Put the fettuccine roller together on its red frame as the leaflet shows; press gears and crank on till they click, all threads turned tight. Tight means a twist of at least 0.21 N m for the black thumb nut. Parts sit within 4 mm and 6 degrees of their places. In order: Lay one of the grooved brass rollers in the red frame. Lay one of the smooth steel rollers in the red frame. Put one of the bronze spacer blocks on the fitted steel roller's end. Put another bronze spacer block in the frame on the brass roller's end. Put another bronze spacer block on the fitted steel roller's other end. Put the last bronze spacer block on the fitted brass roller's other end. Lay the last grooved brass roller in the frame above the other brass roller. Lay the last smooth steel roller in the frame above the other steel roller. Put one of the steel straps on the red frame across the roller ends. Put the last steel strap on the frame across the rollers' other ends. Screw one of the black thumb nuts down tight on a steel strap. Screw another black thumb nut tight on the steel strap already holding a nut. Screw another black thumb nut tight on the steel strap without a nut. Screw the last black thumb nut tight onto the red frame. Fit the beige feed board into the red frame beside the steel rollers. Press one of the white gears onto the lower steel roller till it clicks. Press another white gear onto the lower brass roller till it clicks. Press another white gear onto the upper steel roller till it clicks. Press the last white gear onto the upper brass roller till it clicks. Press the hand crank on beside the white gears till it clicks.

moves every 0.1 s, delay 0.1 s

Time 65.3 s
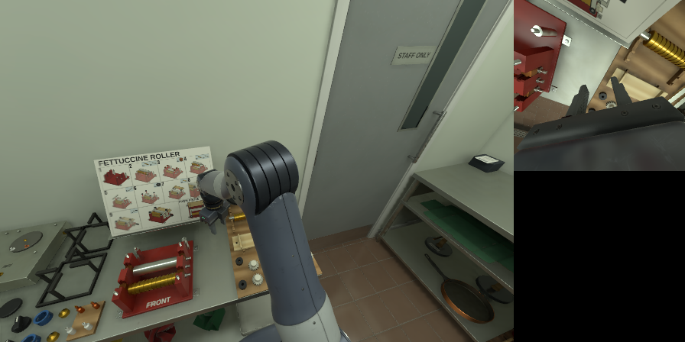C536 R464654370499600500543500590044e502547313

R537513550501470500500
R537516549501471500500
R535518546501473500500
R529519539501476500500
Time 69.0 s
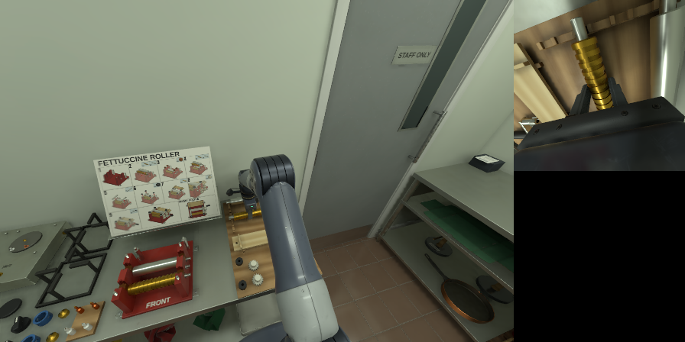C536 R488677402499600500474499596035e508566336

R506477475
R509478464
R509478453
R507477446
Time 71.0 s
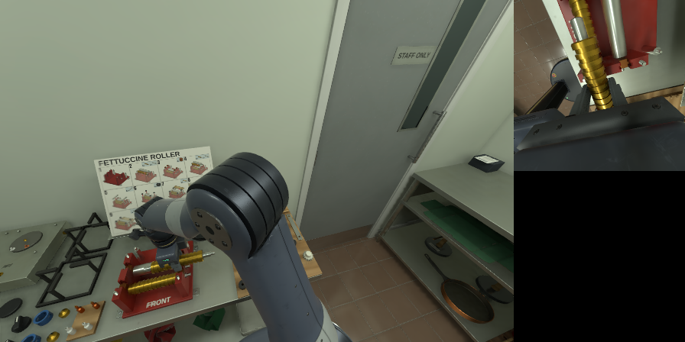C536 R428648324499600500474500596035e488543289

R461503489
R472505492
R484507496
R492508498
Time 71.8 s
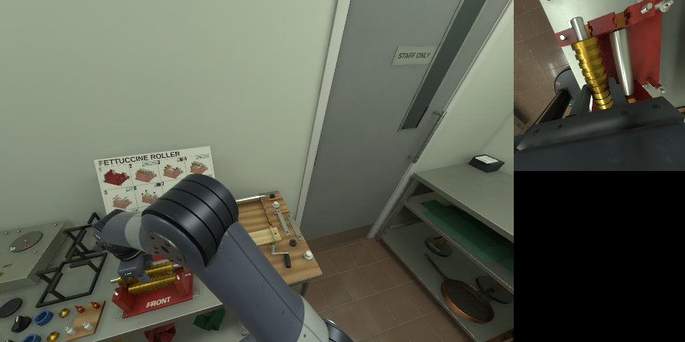C536 R412653319499600500474500596035e478549290

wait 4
R501501500
R501504501
R501506500
R501506500
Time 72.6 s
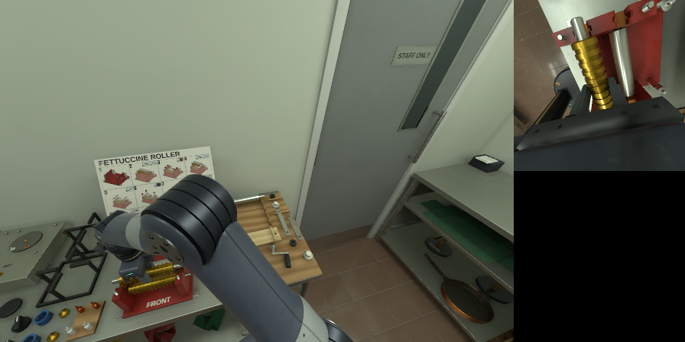C536 R412655320499600500474500596035e477550291

R501507499
R502507500
R502507500
R501507500
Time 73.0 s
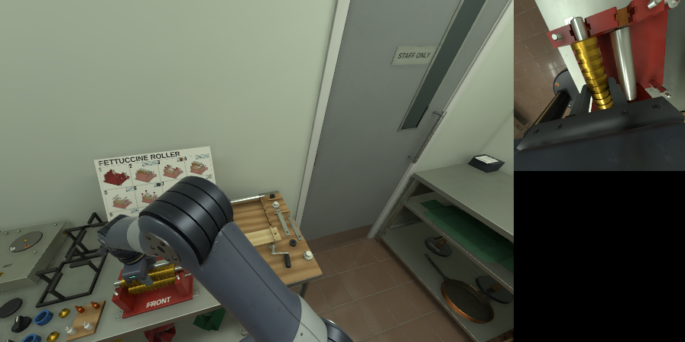C536 R412659320499600500474500596035e475551291

R501506499
R501504499
hold
hold
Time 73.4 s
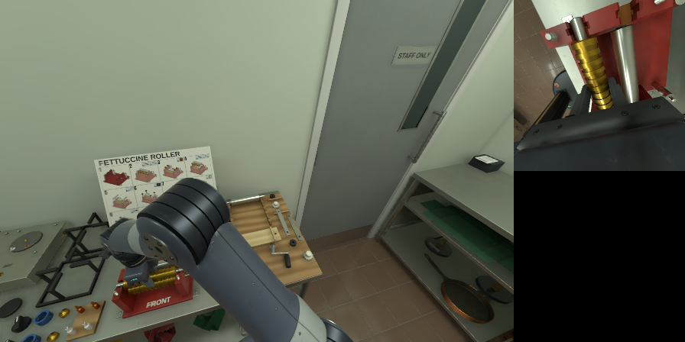C536 R412662320499600500474500596035e474552292

hold
R501499500500500500510
R502500500500500500509
R502499500
R502498500
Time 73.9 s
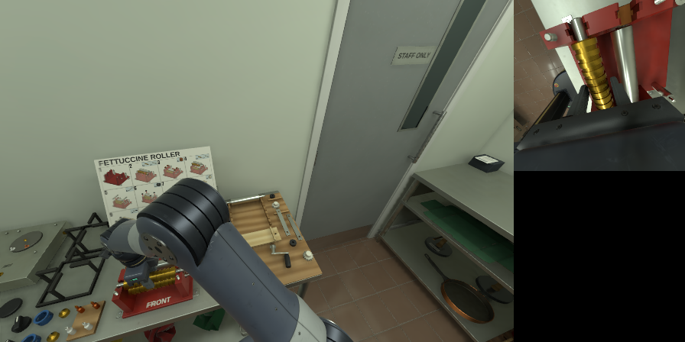C536 R412662320499600500474500596044e474552292

R501491500
R501483500
R505479501
R510479503501500500500
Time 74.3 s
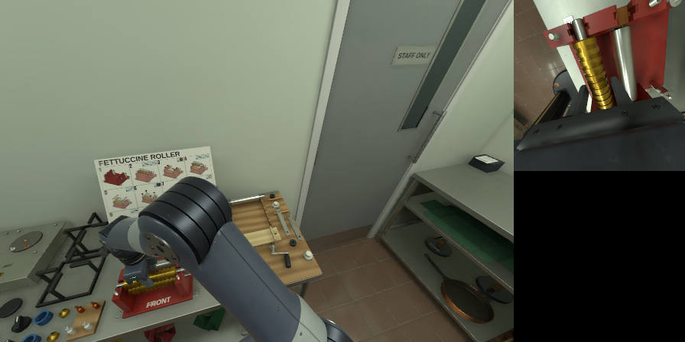C536 R412657320499600500474500596044e477550291

R520482510502500500500
R530487518503500501500
R540490528503500501500
R547492536504500501500
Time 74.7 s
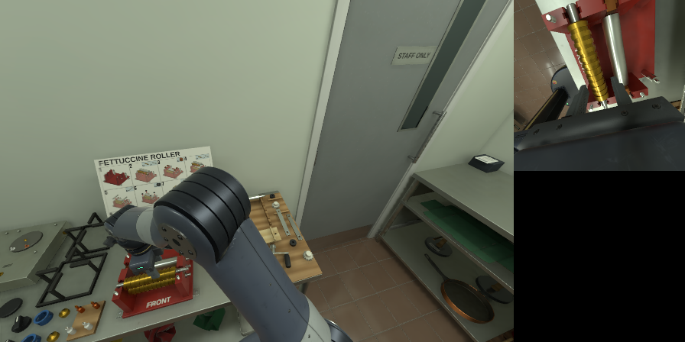C536 R422650326498600503474497596044e487544291

R549495542505500501500
R548497544505500501500
R546499547505500501500
R545500549505500501500
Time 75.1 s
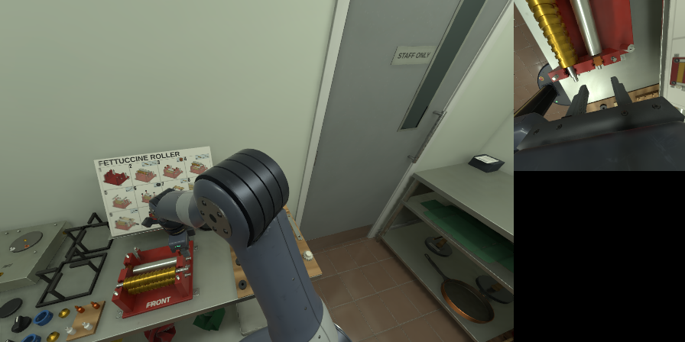C536 R442649345496599510474490596044e497540295

R543501551505500501500
R540503552505500501500
R537504553505500501500
R536505555505500501500
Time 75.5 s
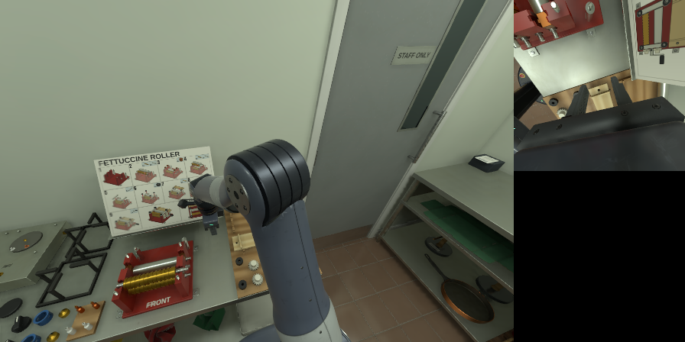C536 R460650367494598516474483595044e503542304

R534507557505500501500
R532509557505500501500
R528511558506500501500
R525514560506501501500
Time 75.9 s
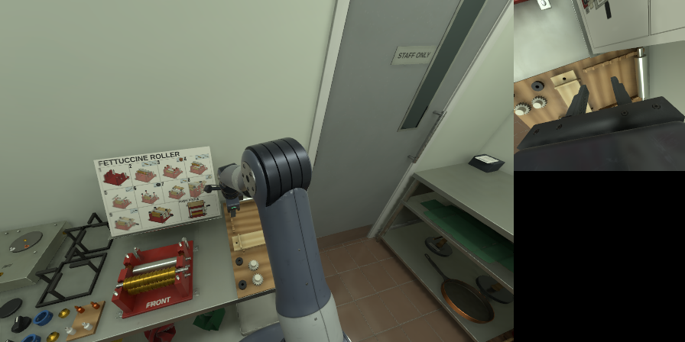C536 R474653392493597523474476594044e507548317

R520518559505501501500
R516522558505500501500
R509526549505500501500
R502527537504500501500
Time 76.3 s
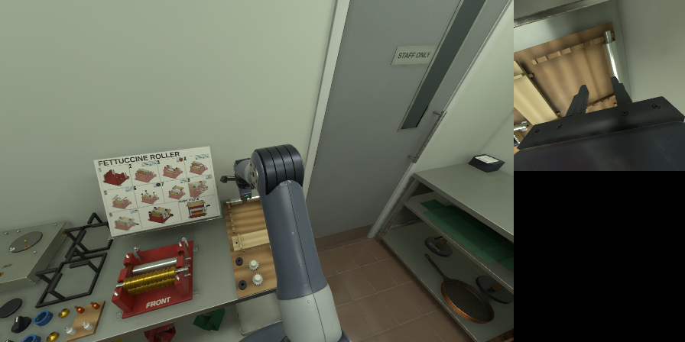C536 R482662417491595530475469592044e508562333

R499523523503500501500
R498517512
R498509504
R499502500501500500500
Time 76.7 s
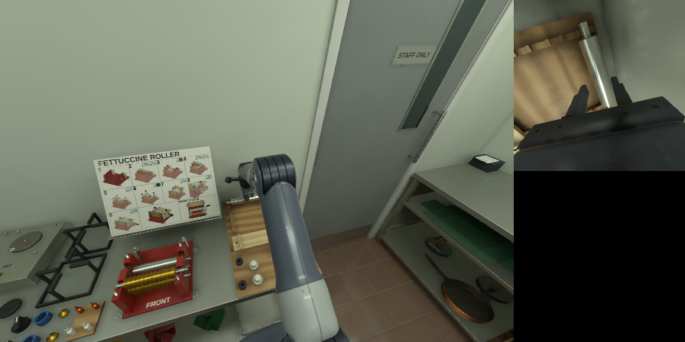C536 R482671426491594533476466591044e508569339

hold
R500499499
hold
hold
hold
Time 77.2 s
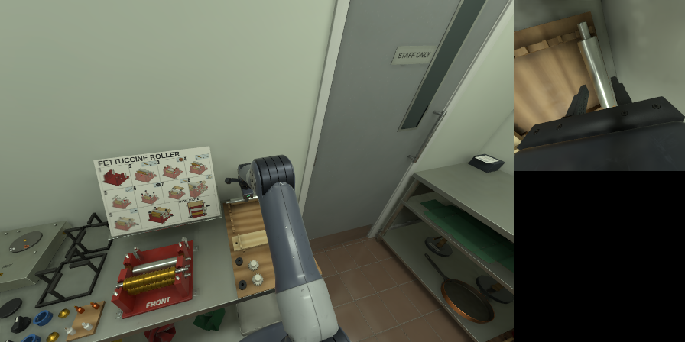C536 R482671426491594533475465591044e507569338

R500499499
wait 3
R500506501
R499513504
R499516505
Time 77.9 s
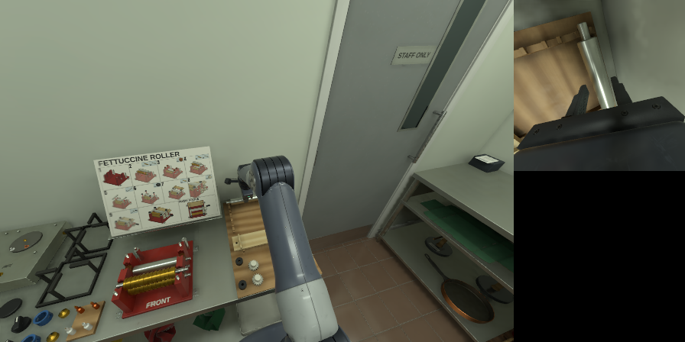C536 R481674427491594533475465591044e507572340

R499514504
R499513503
R499511503500500500482
R500506502
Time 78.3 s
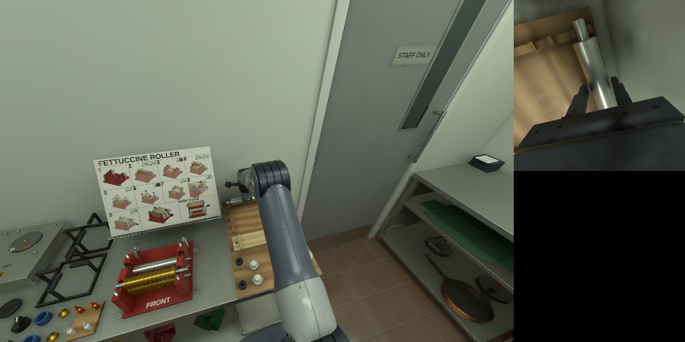C536 R481680429491594533475466591038e506577343

hold
R501501499
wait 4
R501500499
R501493499
R501484498
